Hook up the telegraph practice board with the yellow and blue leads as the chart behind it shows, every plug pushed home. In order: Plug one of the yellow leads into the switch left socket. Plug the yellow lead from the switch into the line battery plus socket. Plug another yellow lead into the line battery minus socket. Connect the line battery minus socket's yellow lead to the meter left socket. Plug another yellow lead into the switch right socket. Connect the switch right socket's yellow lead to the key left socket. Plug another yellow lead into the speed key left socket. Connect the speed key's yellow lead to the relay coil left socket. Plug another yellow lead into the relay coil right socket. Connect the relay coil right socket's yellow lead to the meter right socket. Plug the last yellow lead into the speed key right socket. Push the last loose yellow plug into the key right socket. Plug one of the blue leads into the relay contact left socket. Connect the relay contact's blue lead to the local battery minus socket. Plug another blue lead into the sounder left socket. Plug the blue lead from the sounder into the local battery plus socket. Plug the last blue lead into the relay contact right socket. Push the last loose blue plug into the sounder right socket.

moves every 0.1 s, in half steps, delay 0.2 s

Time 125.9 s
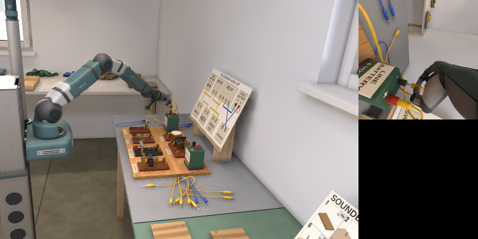C519 R502648729583555511491493599001t518535607i519556608m507545563e413572638

R500510500
R502514499
R502518499
R502516499
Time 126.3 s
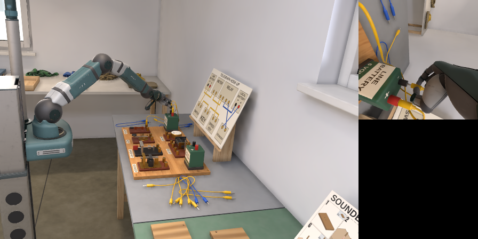C519 R502649729583555511491493599001t518535607i519556608m507545563e413572639

R499518498
R502522499501500502500
R502524499
R502522499
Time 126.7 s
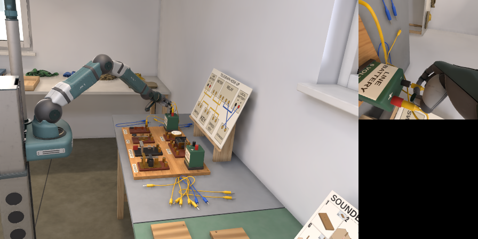C519 R502650729583555511492492599001t518535606i519556608m507545563e414573639

R501516497t504522486i506477480
R501516497498500501500
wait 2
R500510500
R501506502
R501502502
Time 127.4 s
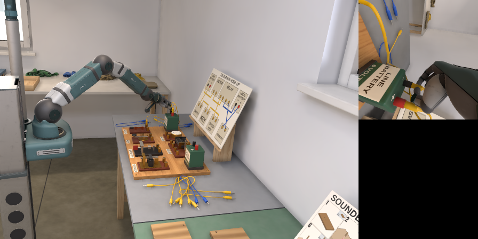C519 R502652729583555511492492599000t517535606i518557608m507545563e414574639

R501498502
R500496500
R500494500
hold
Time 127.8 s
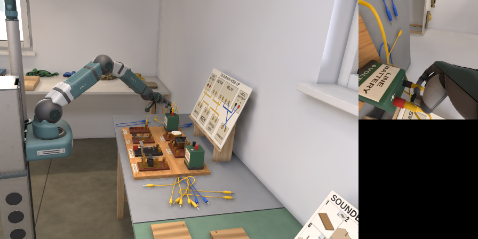C519 R502652729582556511492493599001t517535606i518556608m507545563e414574639

hold
hold
R500500500
hold
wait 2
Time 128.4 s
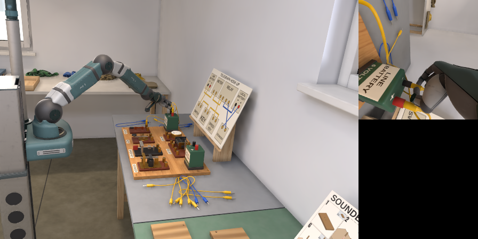C519 R502651729583555511492493599001t518535607i518556608m507545563e414573639

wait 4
Rt502517490i504483487
Rt500505498i501494497
Rt500499500i500501500
Rt500496500i500503500
Rt500494500i499507500m500500501
Rt500492500i499510499m500499505
Rt499494500i499507499m500498507
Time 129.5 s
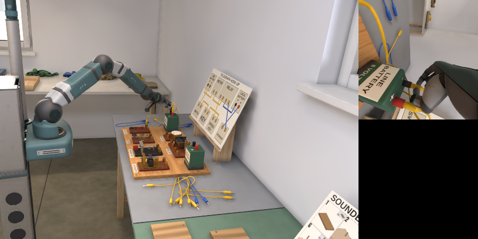C519 R502651729582555511492493599004t518533607i518557608m507545563e414573639

Rt499495500i500503500m500499507
Rm499500506
R500500500t499498500
R497496499i500499500
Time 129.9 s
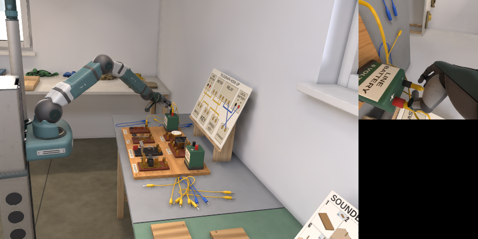C519 R502651729582556511492493599014t518526606i517566608m507543570e414573639

R484484500500498500500t498500500m500500501
R470468500
R461450503503498505500t500503501
R459446509507502512500m500500501
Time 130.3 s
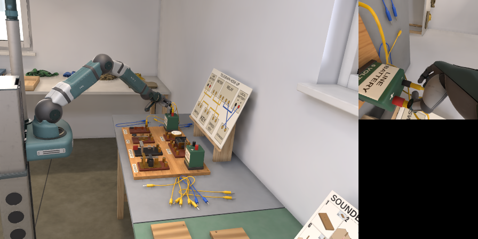C519 R501650729582556511491493599015t517525606i518566608m506544573e413572638

R466472516513508525500t501503500
R471498523518514538500
R474514528521518543500
R474518528521520543500
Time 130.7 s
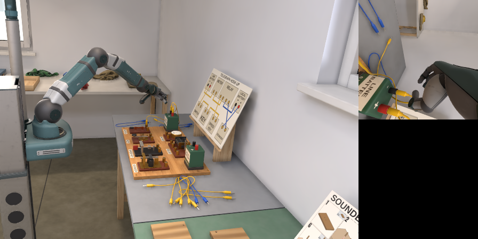C519 R492641731577563513494486599012t517527607i518565608m506543574e408565636

R473520526520520541500
R471522527520520541500
R471524527520522541500
R473524526518522541500
